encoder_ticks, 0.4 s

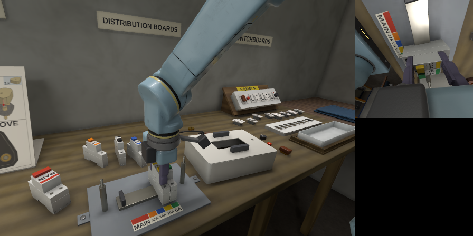R joints 1 11 19 129 -18 47 -80, 398 96 65, 0 0 -100, 100 -1 0, 45. Torso joints 394. Camera 106 238 333, 81 -48 -35, -49 -87 6
2062,2171,2267,3516,1841,2587,1141,45,394

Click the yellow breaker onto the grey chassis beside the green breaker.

2063,2163,2270,3510,1840,2601,1130,35,394
